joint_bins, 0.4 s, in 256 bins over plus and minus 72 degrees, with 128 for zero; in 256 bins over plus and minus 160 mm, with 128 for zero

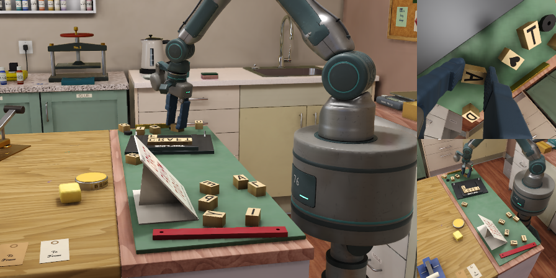R joints 45 35 104 -7 30 113, 435 -430 52, 9 -18 -98, 45 -87 20, 38. Torso joints 221. Base. Camera 817 1267 429, -28 -93 -24, -96 29 0

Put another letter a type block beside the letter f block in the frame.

127 119 130 140 134 87 92 128 128 128 128
